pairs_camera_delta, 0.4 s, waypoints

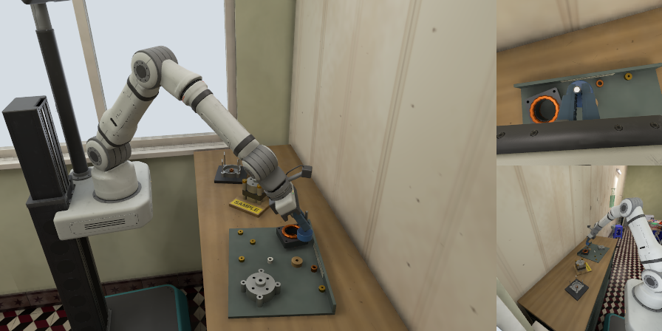R 153 158 973, 56 74 38, -3 47 -88, 7. Camera 735, -1 -88 -48

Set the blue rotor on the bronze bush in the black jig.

position x=-44 y=-98 z=+57 rotation rx=-0.3 ry=-11.0 rz=-5.9 grip=-6
